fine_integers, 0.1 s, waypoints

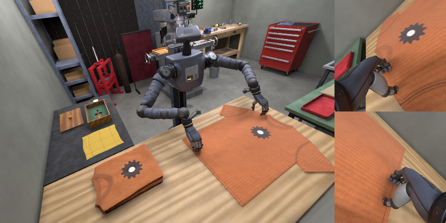R 547 -281 826, 0 0 -100, 100 1 0, 54, tips 15 13 124, 21 82 126, 4 81 125, -12 82 122, -28 84 109. L 541 311 827, 0 0 -100, -100 -1 0, 54, tips 15 -12 124, 21 -81 125, 4 -82 125, -12 -82 122, -28 -84 109. Base. Camera 1058 -684 1576, -73 33 -59, 47 87 -10
54720,-28101,82578,-22118,-22286,-51,5393,1454,1253,12388,2097,8152,12560,410,8140,12535,-1239,8213,12172,-2758,8368,10937,54101,31077,82712,22282,-22105,-53,5422,1483,-1234,12441,2094,-8145,12527,410,-8167,12511,-1236,-8202,12164,-2750,-8370,10944,0,0,0

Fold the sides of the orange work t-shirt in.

54726,-28098,82514,-22285,-22101,-117,5425,1467,1223,12390,2093,8181,12533,410,8158,12587,-1243,8149,12171,-2758,8372,10935,54100,31079,82608,22219,-22200,-9,5442,1546,-1219,12412,2090,-8166,12545,414,-8177,12510,-1242,-8173,12161,-2751,-8374,10942,1,0,14
